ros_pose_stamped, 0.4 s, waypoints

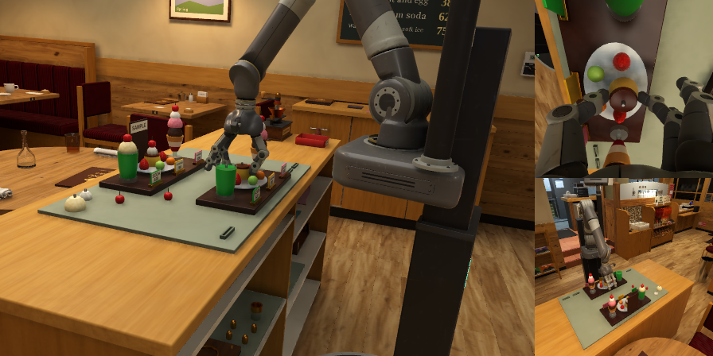R 498 -15 79, 0 1 -100, 98 18 0, 46, tips 0 -36 176, 30 95 176, 0 33 178, -30 94 177. Base. Camera -162 1117 444, 43 -86 -29, -88 -47 7
pose: {position: {x: 0.4981, y: -0.0153, z: 0.0792}, orientation: {x: -0.639, y: -0.769, z: -0.003, w: 0.001}}
gripper: {position: 0.0457}
thumb: {thumb_x: 0.0000, thumb_y: -0.0363, thumb_z: 0.1757}
index: {index_x: 0.0303, index_y: 0.0946, index_z: 0.1761}
middle: {middle_x: 0.0000, middle_y: 0.0327, middle_z: 0.1780}
ring: {ring_x: -0.0303, ring_y: 0.0943, ring_z: 0.1767}
base: {forward: 0.0000, left: 0.0000, turn_left: 0.000}

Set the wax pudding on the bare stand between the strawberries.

pose: {position: {x: 0.4986, y: -0.0150, z: 0.0726}, orientation: {x: -0.639, y: -0.769, z: -0.004, w: 0.000}}
gripper: {position: 0.0404}
thumb: {thumb_x: 0.0000, thumb_y: -0.0372, thumb_z: 0.1756}
index: {index_x: 0.0303, index_y: 0.0955, index_z: 0.1759}
middle: {middle_x: 0.0000, middle_y: 0.0318, middle_z: 0.1780}
ring: {ring_x: -0.0303, ring_y: 0.0943, ring_z: 0.1768}
